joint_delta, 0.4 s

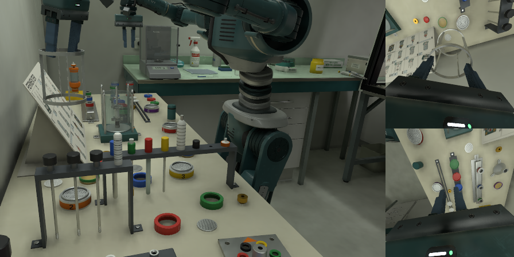R joints 86 85 -69 112 -84 106 -62, 361 -418 329, -1 0 -100, 100 0 -1, 20. L joints 100 31 -85 67 -88 91 5, 604 194 364, 17 -10 -98, 52 85 1, 74. Torso joints 496. Base. Camera 573 1026 449, -32 -89 -32, -95 32 5

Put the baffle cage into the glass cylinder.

R500500500500500500500500 L500501500501500500500506 B500493500
